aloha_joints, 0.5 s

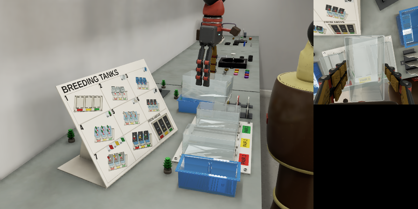R joints -35 1 29 104 -2 45 47, 431 276 218, 3 -1 -100, -19 -98 0, 85. Torso joints 277. Base. Camera 299 1265 479, 29 -89 -34, -95 -31 -1
[-0.612, 0.019, 0.504, 1.816, -0.031, 0.784, 0.828, 0.65, 0.277, 0.000, 0.000, 0.000]

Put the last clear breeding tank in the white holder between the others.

[-0.714, 0.119, 0.612, 1.824, -0.014, 0.571, 0.734, 0.59, 0.277, 0.000, 0.000, 0.000]
